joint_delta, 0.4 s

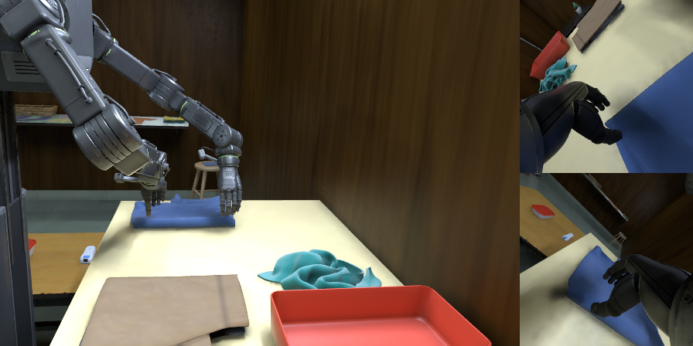R joints 38 32 -95 105 49 -28 -15, 280 48 62, 0 17 -99, 0 99 17, 45, tips 13 10 105, 17 68 105, 3 68 106, -10 69 102, -23 71 92. L joints 54 23 -87 69 84 -49 -51, 489 46 62, 0 17 -98, 0 98 17, 46, tips 13 -10 105, 18 -68 105, 3 -69 105, -11 -69 102, -23 -71 92. Torso joints 862. Base. Camera 382 -1175 454, 16 96 -23, 99 -16 4

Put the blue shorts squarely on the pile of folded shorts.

R490477470424527563454499t500500500i500500500m500500500r500501500l500500500 L465459507413510524439501t500500500i500500500m500500500r500500500l500499500 B500500500
